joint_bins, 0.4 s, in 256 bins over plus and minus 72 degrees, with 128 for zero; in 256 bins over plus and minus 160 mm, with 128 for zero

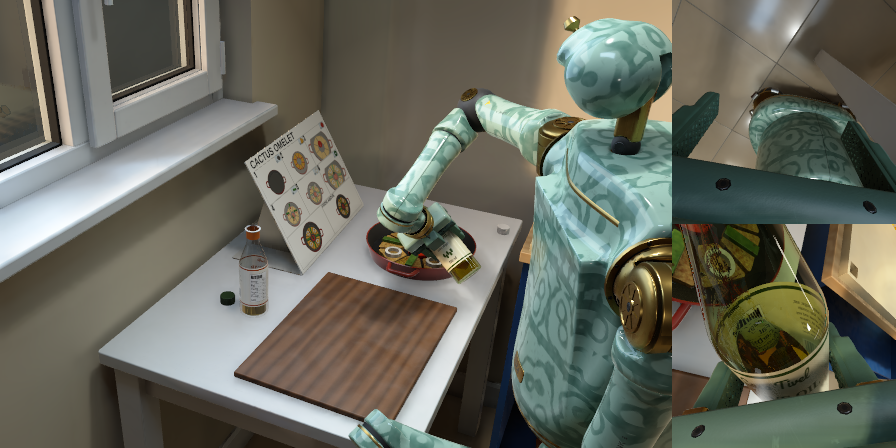R joints 90 73 -121 121 132 -142 1, 219 -460 903, -57 -53 -63, -70 -9 71, 63. L joints 7 -2 -12 97 40 -122 53, 377 165 709, 0 0 -100, 0 -100 0, 110. Torso joints 337. Base. Camera 442 931 1662, 1 -89 -46, -100 -4 4

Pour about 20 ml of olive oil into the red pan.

139 112 119 137 126 121 162 123 128 128 128 128 128 128 128 255 128 128 128 128
